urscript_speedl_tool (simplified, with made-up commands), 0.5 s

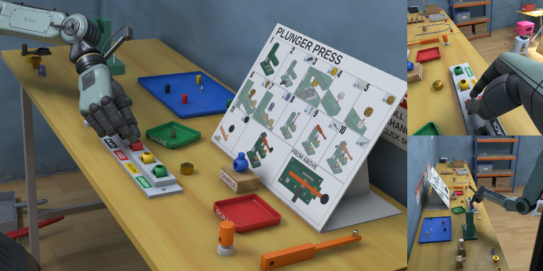R -120 571 1280, 60 79 -12, -19 0 -98, 0, tips 20 44 149, 22 69 150, 9 53 82, -14 50 73. Camera 623, 2 40 91, 100 -6 0

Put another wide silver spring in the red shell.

speedl(in_tool([0.006, 0.000, 0.006, 0.00, -0.30, 0.00]), a=5)
rq_move(254)
set_thumb([0.000, 0.000, 0.000])
set_index([0.000, 0.000, 0.000])
set_middle([0.000, 0.000, 0.000])
set_ring([0.000, 0.000, 0.000])
